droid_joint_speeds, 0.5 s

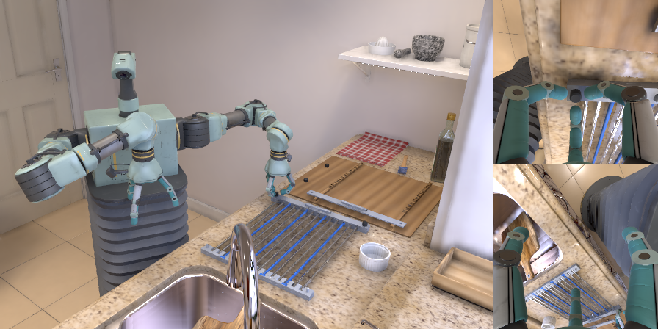R joints 99 15 -70 120 -118 131 98, 334 -18 442, 0 0 -100, -80 60 0, 142, tips 0 -82 147, 71 41 147, -71 41 147. L joints 97 126 -96 138 -130 113 40, 130 504 279, 0 0 -100, 42 91 0, 28, tips 0 22 133, 19 -11 132, -19 -11 132. Torso joints 369. Base. Camera 1530 -233 1128, -83 36 -42, 39 92 2

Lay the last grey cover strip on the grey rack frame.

[0.01, 0.00, 0.00, -0.01, 0.00, 0.00, 0.00, 0.00, 0.000, 0.000, 0.000, 0.000, 0.000, 0.000, 0.000, 0.000, 0.000, -0.05, -0.34, 0.23, -0.60, 0.03, 0.18, 0.19, 0.80, 0.000, 0.000, 0.000, 0.000, 0.000, 0.000, 0.000, 0.000, 0.000, -0.002, 0.000, 0.000, 0.000]
